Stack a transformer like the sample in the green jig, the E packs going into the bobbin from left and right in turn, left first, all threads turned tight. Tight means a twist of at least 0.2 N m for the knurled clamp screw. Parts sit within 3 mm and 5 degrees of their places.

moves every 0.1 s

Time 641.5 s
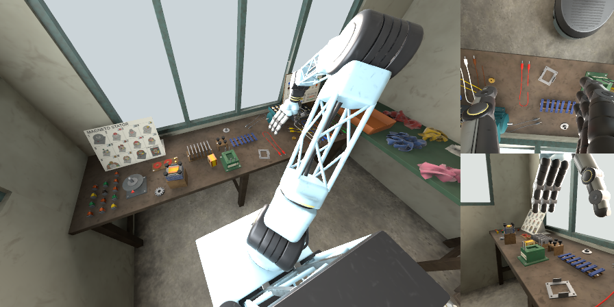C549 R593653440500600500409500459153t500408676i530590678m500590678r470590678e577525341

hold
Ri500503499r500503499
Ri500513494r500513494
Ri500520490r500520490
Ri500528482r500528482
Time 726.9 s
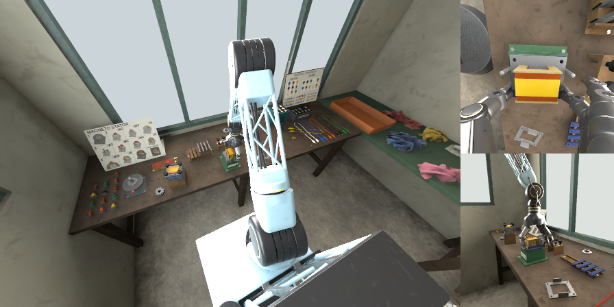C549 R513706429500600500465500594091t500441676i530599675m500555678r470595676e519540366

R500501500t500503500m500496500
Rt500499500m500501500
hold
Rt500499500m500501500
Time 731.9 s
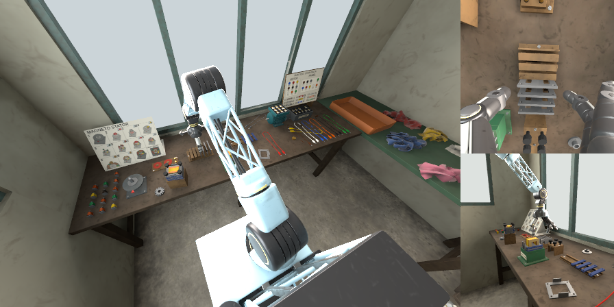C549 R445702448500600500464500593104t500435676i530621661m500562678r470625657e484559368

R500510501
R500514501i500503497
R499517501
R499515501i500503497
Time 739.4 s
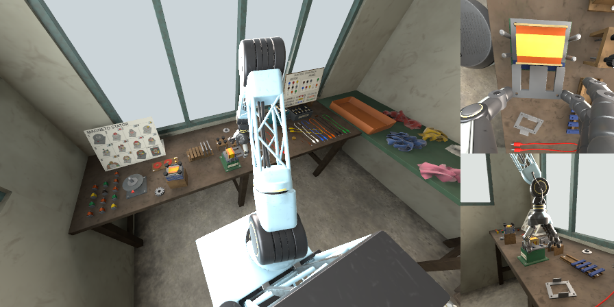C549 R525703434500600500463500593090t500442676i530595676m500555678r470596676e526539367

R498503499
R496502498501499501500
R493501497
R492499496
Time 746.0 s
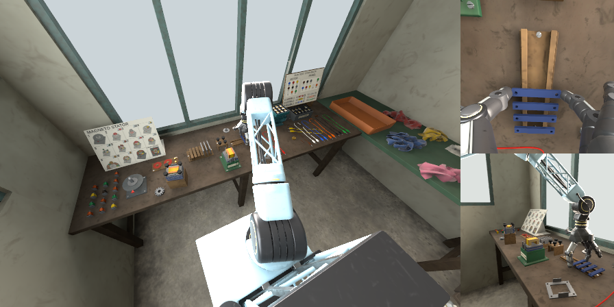C549 R534723483500600500464500593092t500439676i530621660m500554678r470621660e532580393

R501497500i500492506m500486499r500492506
R500493499t500512500i500492506m500484499r500492506
R498483498i500492506r500492506
R494475496i500492505m500484499r500492505
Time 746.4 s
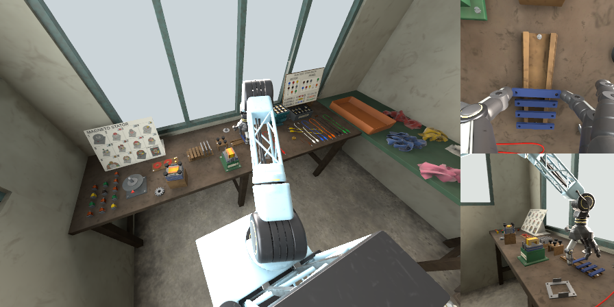C549 R533718483500600500464500593091t500440676i530612667m500554678r470612667e532577392

R486468490i500492505r500492505
R477466482i500492505r500492505
R468465476i500492505r500492505
R465468472499500500500i500492504r500492505
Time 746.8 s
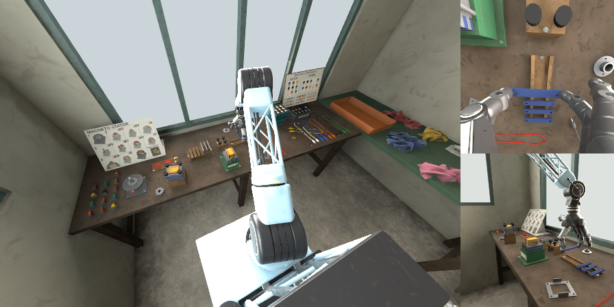C549 R523704475500600501464499593091t500440676i530602673m500554678r470602673e527564385

R465472469
R468474467
R472477461i500496502r500499500
R475480456
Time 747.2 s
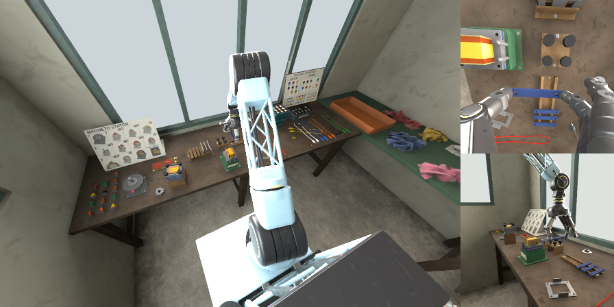C549 R510694460500600501464499593091t500441676i530596676m500554678r470598675e520550375

R479484453e486469470
R480486452m500483499r500498501
R480490450
R481494449
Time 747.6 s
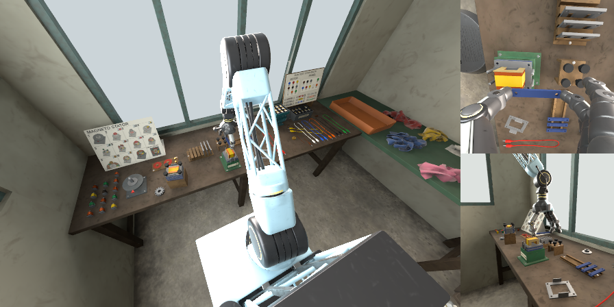C549 R501689439500600501464499593091t500440676i530594677m500554678r470596676e514537362

R483502452
R486511458
R492519470
R498524482
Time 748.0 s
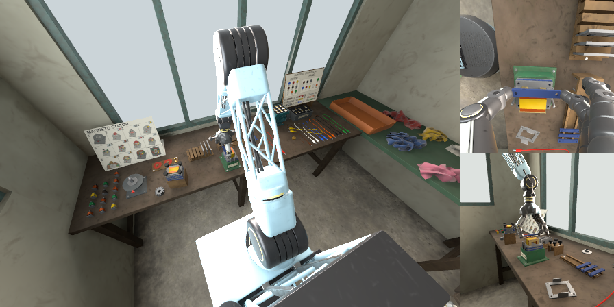C549 R497694424500600500464500593091t500440676i530594677m500554678r470596676e511532355

R500520492
R500514497
R500506500
hold
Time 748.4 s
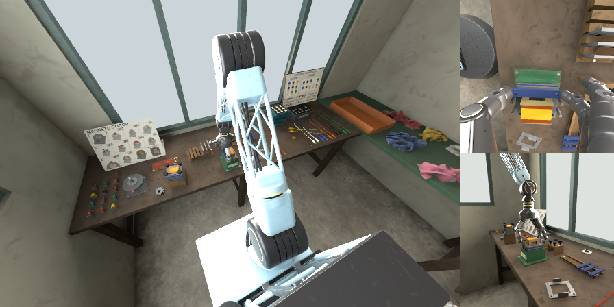C549 R497699422500600500464500593091t500440676i530594677m500554678r470596676e510535358

hold
hold
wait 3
R501502500
R501505501
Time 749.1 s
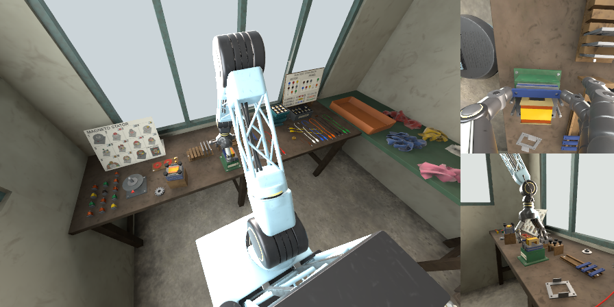C549 R497700423500600500464500593091t500440676i530594677m500554678r470596676e510535358

R502508502
R502509502
R502508501
R501505500
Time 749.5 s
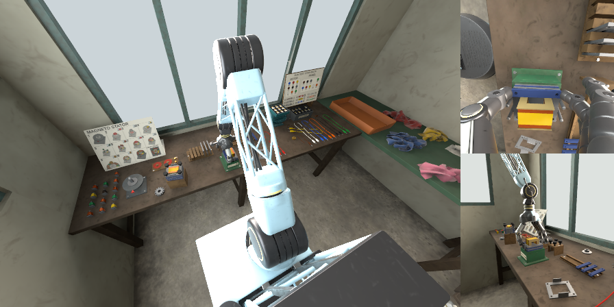C549 R497704423500600500464500593091t500440676i530594677m500554678r470596676e510537361

R501503500
R500502500t500508500m500487499r500499500
R500501500t500503500m500496500r500499500
Rt500499500m500501500r500501500
Rr500501500
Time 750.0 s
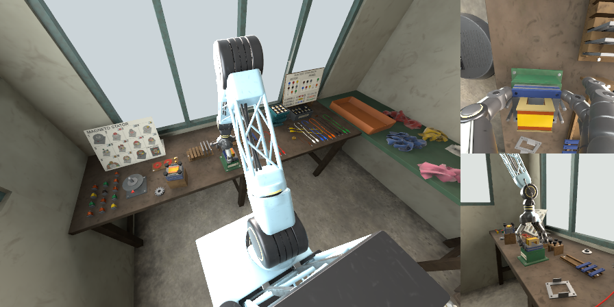C549 R498704423500600500464500593094t500439676i530594677m500556678r470596676e510538361

Rt500499500
Rt500499500m500501500
Rt500497501m500503500
Rt500489501i500510495m500508500r500509495
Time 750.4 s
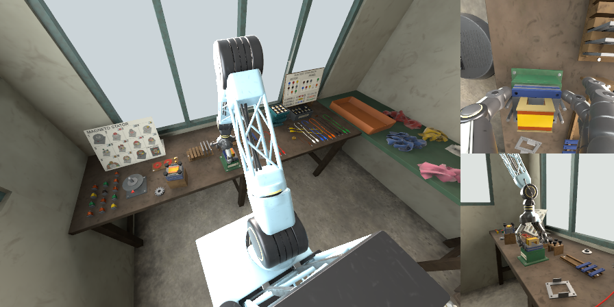C549 R498704423500600500464500593098t500437676i530595677m500558678r470596676e510538361

Rt500486500i500517491m500511500r500516491
Rt500488500i500523486m500511500r500521487
Ri500519487r500519487
Rt500497499m500503500
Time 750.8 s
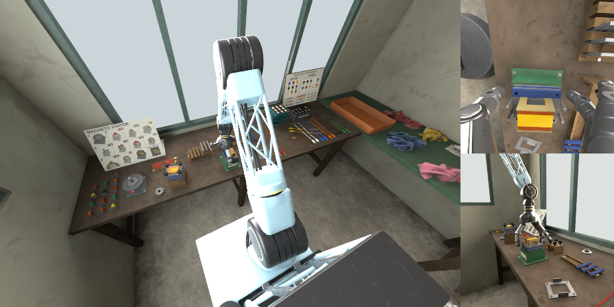C549 R498704423500600500464500593122t500424677i530618663m500569678r470618663e510538361

Ri500508493r500508493
Rt500501499
Rt500502500i500504497r500503497
Rt500502500
Rt500502500
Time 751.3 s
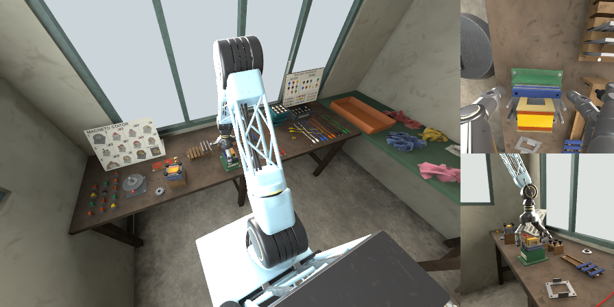C549 R498704423500600500464500593120t500426676i530625657m500569678r470624657e510538361

Rt500503500
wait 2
R500497500
R500493500
R500483500
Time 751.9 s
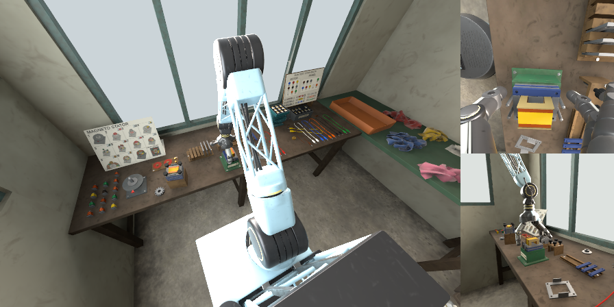C549 R498703423500600500464500593119t500428676i530625657m500569678r470624657e510537361

R497475501t500501500m500498500
R490472506t500504500m500495500
R481477511
R469487518t500504500m500495500
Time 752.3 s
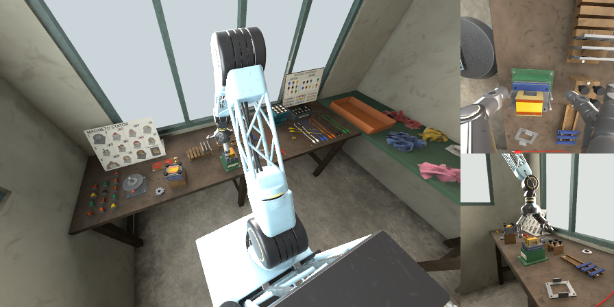C549 R492692427500600500464500593112t500430676i530625657m500565678r470624657e509533356

R460496523t500503500
R454501527t500503500
R452503528t500503500
R452503527t500500501m500497500
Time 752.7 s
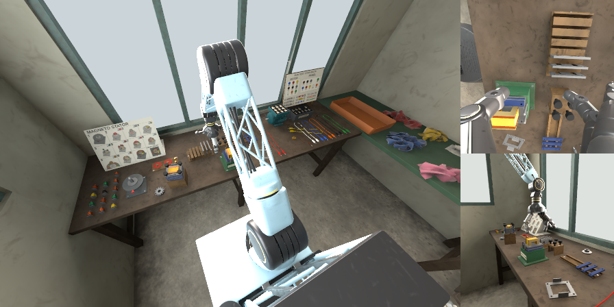C549 R473692438500600499464501593107t500433676i530625657m500563678r470624657e500540360

R454504526t500503500i500497502m500491500r500497503
R457506525t500502500i500500499m500499500r500501500
R460509523i500501499m500502500
R470514518r500501499
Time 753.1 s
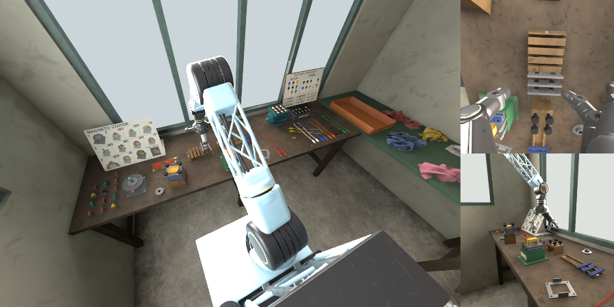C549 R455695448501600499464501593103t500435676i530625657m500561678r470624657e490551365

R480518511
R491517505r500501499
R497513502
R500507500
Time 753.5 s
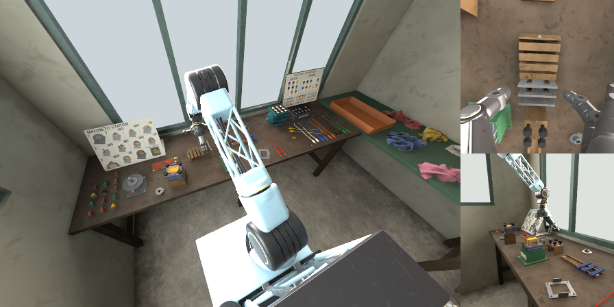C549 R451701450500600499464501593104t500435676i530625656m500562678r470623658e487558368

R501502500
hold
hold
hold
R500503500
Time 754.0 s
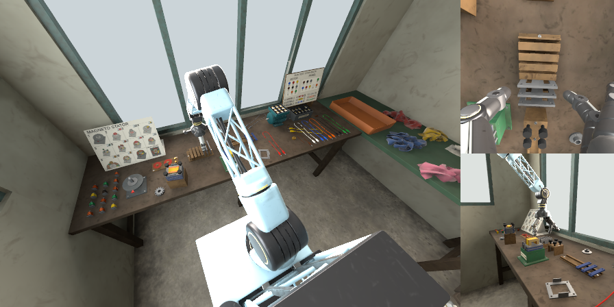C549 R451702450500600500464500593104t500435676i530625656m500562678r470623658e487558369

R500506500
R500510500
R500514501
R500516501
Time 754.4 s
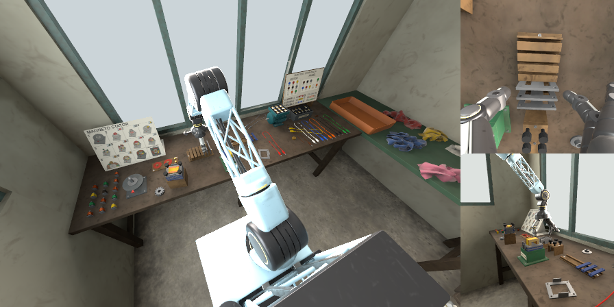C549 R451706450500600500464500593104t500435676i530625656m500562678r470623658e486560370

R500516501
R500511500
R500508500t500502500m500498500
Rt500506500m500495500
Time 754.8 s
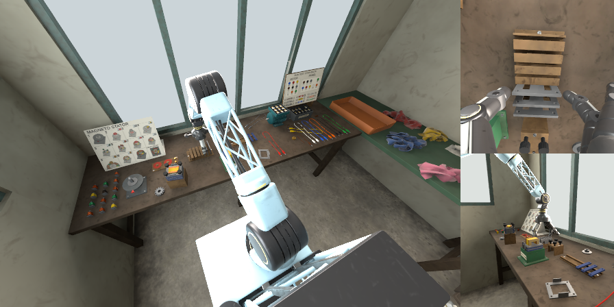C549 R451711450500600500464500593104t500435676i530625657m500562678r470623658e485564372

Rt500509500m500491500
Rt500510500m500495500
Rt500497500m500495500
Rt500499500i500499501m500494500r500501499
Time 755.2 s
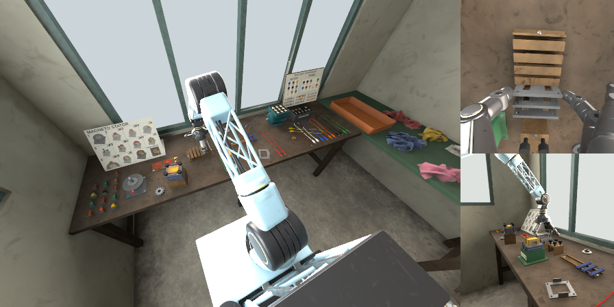C549 R451711450500600500464500593093t500441676i530625657m500557678r470623658e485564372

Rt500504500i500493506m500485499r500498502
Rt500513500m500479499r500494505
Rt500514500i500493506r500491507
Rt500518499i500492506m500478498r500491507
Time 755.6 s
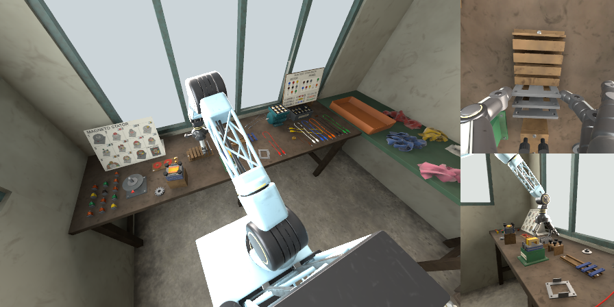C549 R451711450500600500464500593091t500439676i530619661m500553678r470619662e485564372

R500498500i500492506r500493505
R500495500i500492506r500497502
R500488500t500516499i500492505m500477497
R501479500i500492505r500501499
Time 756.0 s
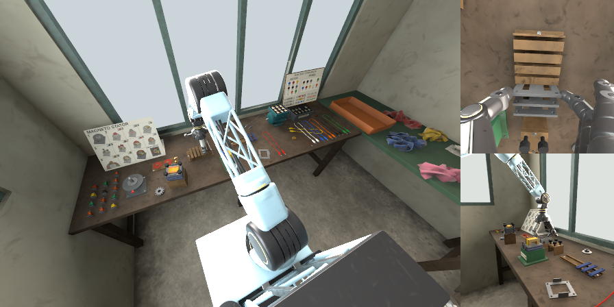C549 R451709450500600500464500593090t500441676i530610669m500554678r470606671e486563371

R501468499i500493504
R503461498i500492504
R509461495
R517467491i500494503r500504497
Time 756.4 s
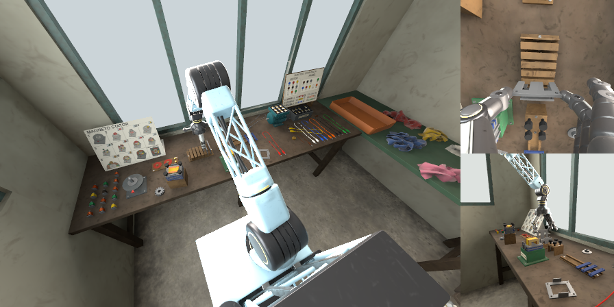C549 R453695449500600500464500593090t500441676i530600674m500554678r470603673e489553366

R528475486i500494502
R536483481
R543488477
R546489475
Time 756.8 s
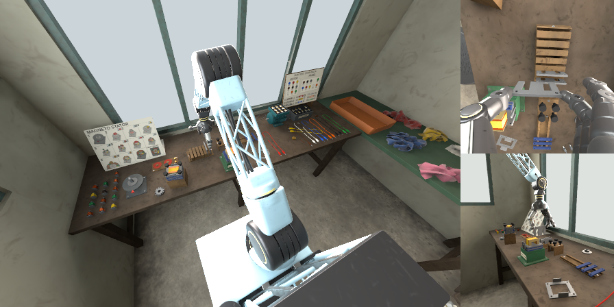C549 R467687442500600500464499593090t500441676i530594676m500554678r470602674e497541360

R546489475
R545491475
R541495475
R535498476
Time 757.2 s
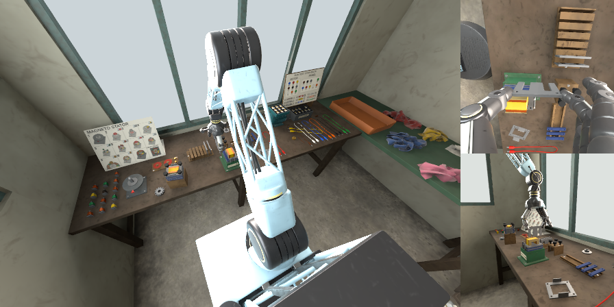C549 R486684431499600500464499593090t500441676i530594676m500554678r470602674e507531353

R527502478
R520506480
R513507485
R507504490
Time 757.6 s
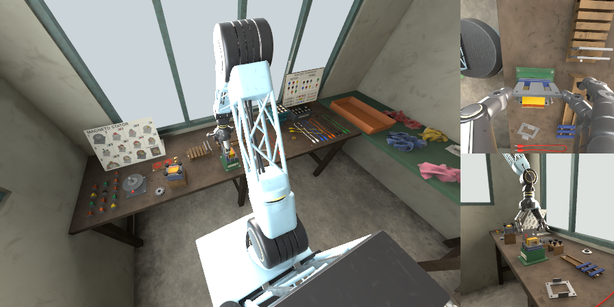C549 R495686423500600500464500593090t500441676i530594676m500554678r470602674e512528350

R503501495
R501500498
hold
hold
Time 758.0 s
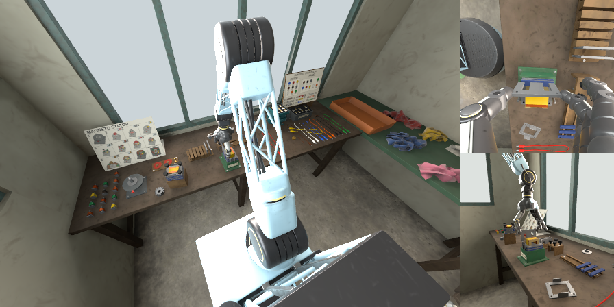C549 R496686422500600500464500593090t500441676i530594676m500554678r470602674e512528350

hold
R502501501
R504504502
R505506503
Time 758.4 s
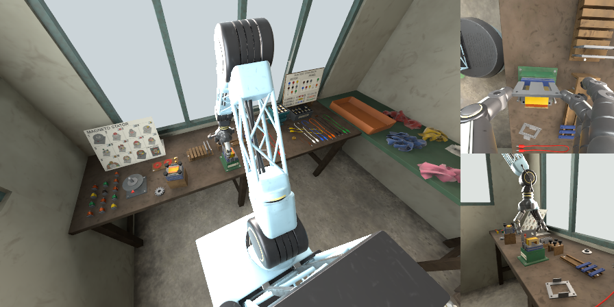C549 R496687422500600500464500593090t500441676i530594676m500554678r470602674e512528351

R504506503
R501505501
R497504499
R494502497
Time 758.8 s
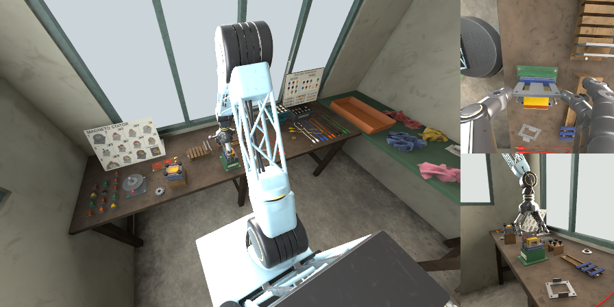C549 R497690423500600500464500593090t500441676i530594676m500554678r470602674e512529353

R493502497
R492502497
R492503496
R490504496e490502500
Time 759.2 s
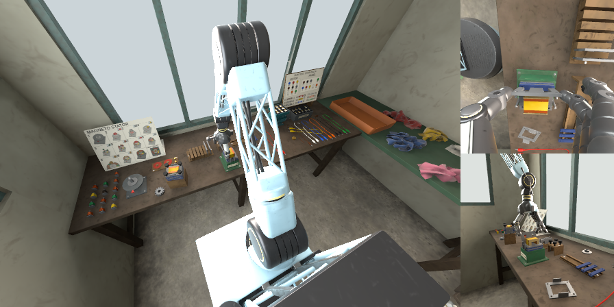C549 R493690421500600500464500593090t500441676i530594676m500554678r470602674e510530352

R490506496
R489508496
R489510496
R490511496
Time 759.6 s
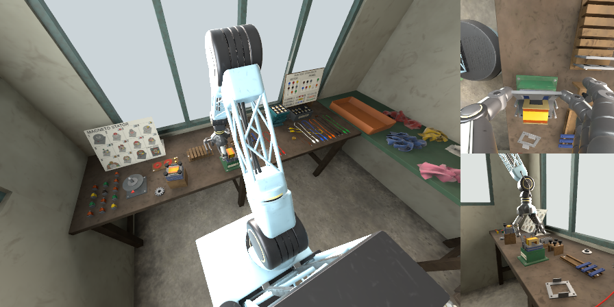C549 R489693420500600500464500593090t500441676i530594676m500554678r470602674e506531353

R491512496
R493513496
R494513497
R496511498
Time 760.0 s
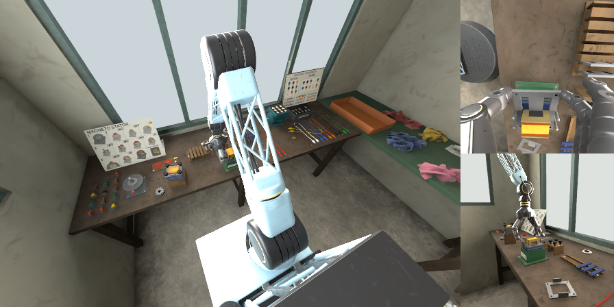C549 R486699418500600500464500593090t500441676i530594676m500554678r470602674e503534355

R498508499
R499504500
R500501500
hold
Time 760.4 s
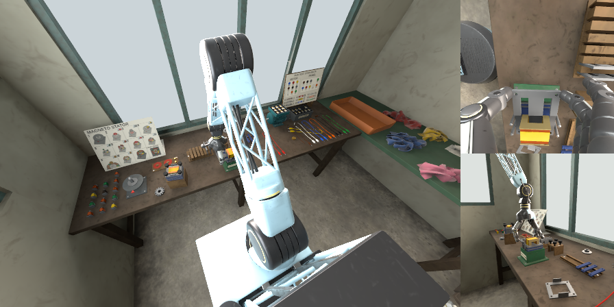C549 R485702418500600500464500593090t500441676i530594676m500554678r470602674e502536356

hold
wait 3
R500500500
R500501500501500500500
R502501501502500501500
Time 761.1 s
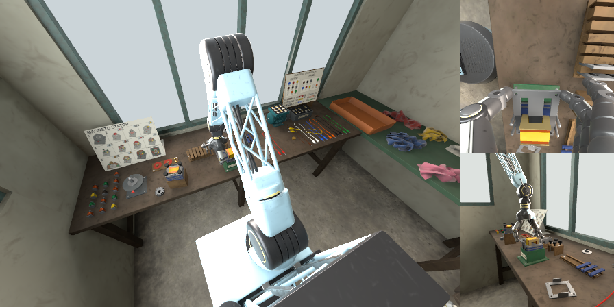C549 R485702418500600500464500593090t500441676i530594676m500554678r470602674e502536356

R504501502
R507500502
R508500503500501500500
R511498504
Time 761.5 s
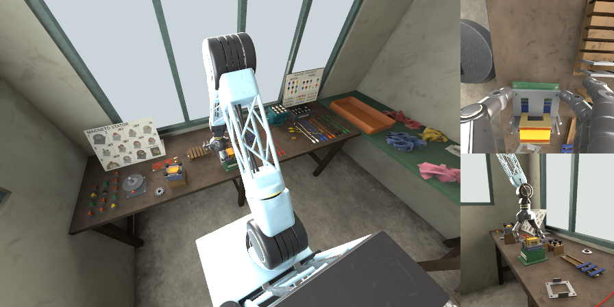C549 R487702419499600502464498593090t500441676i530594676m500554678r470602674e504536357

R513498505
R515498506
R515499505
R514499505
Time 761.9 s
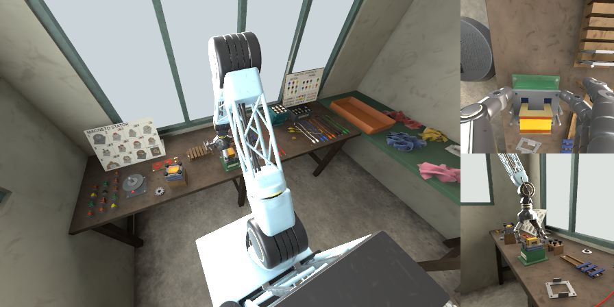C549 R493702421499600502465498593090t500441676i530594676m500554678r470602674e508535358

R513500504
R509500503
R505500502
R503499501
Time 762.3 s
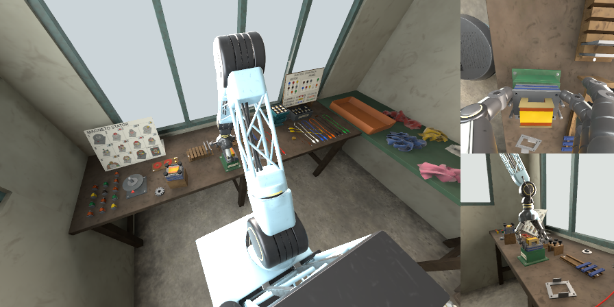C549 R497702423499600502465498593090t500441676i530594676m500554678r470602674e510535359

hold
hold
hold
R500502500
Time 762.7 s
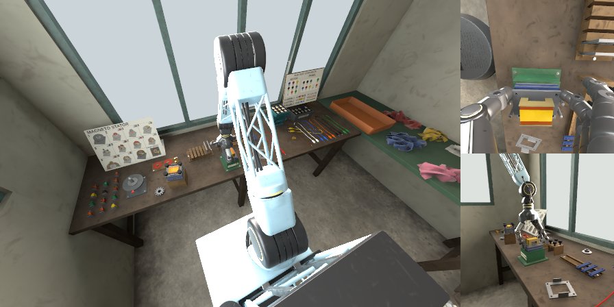C549 R498702423499600502465498594090t500441676i530594676m500554678r470602674e511535359

R501504500t500511500m500482499r500505497
Rt500504500m500494500r500502499
Rt500499500m500501500r500501500
Rr500499500
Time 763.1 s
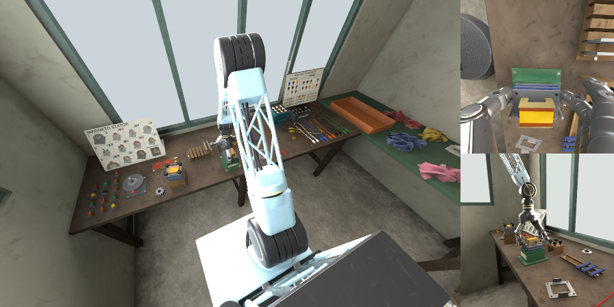C549 R498703423499600502465498594093t500440676i530594676m500556678r470602674e511536360

Rt500499500
Rt500499500m500501500r500498501
Rt500495500i500506498m500503500r500501500
Rt500488501i500513494m500510500r500509495
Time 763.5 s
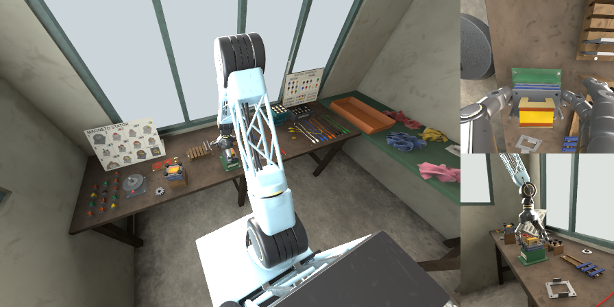C549 R498703423499600502465498594098t500437676i530597675m500558678r470602674e511536360

Rt500485500i500520489m500514500r500514491
R500497500i500519488m500511500r500518487
R500493500t500494499i500516489m500505500r500513490
R500485501t500499500i500511491r500506495
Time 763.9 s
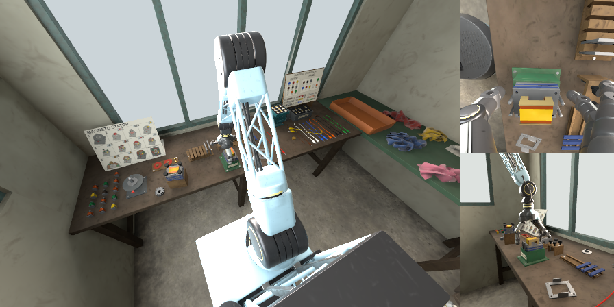C549 R498701423499600502465498594123t500424676i530619662m500570678r470618663e511535359

R501479504t500502500i500508494m500498500r500507493
R504478514t500505500m500495500
R508482525t500507500
R513492539499499500500t500505500m500495500
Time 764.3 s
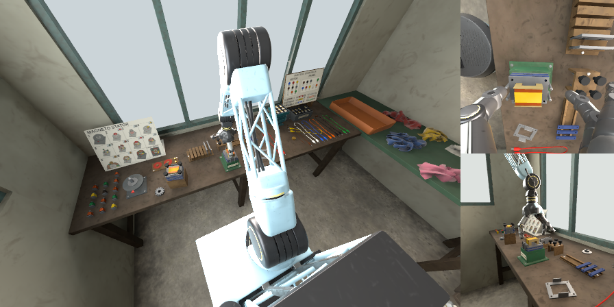C549 R499693429499600502465498594115t500428676i530624657m500566678r470619662e513533357

R516501548t500504500
R517506553
R517507553500500500500t500499500
R518509552t500505501i500498502m500492501r500505496
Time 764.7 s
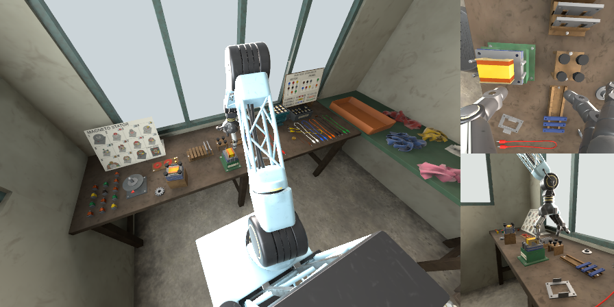C549 R507694452500600500464500593111t500429676i530624657m500563678r470619662e517543368

R520509550501500500500t500510501i500493506m500484500r500501499
R525509545t500516501m500477499r500497502
R531512540501500500500t500502500i500502498m500505500r500505496
R538516536t500501499m500511500r500509492
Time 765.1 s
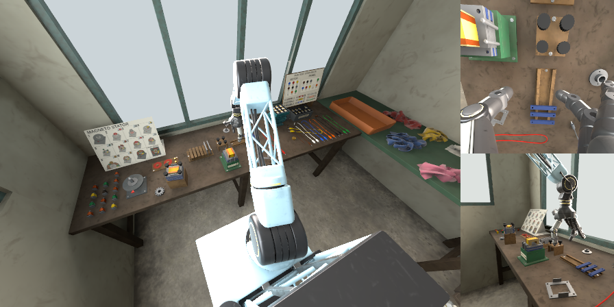C549 R519699470500600499464501593089t500439677i530621660m500551679r470617664e523555379

R541517532t500495499m500516500
R542519529t500498499r500505496
R540521527r500502498
R533524522
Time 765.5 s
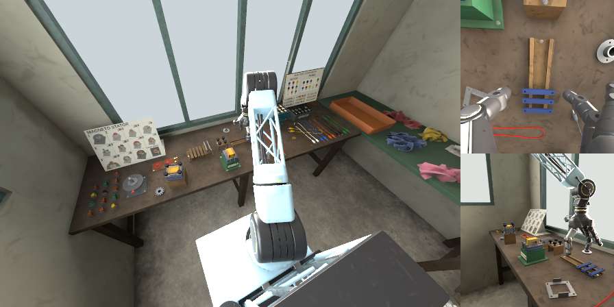C549 R536707482499600499464500593103t500436676i530624657m500562678r470624658e532568388

R524524515
R514520508
R507515503
R503507501
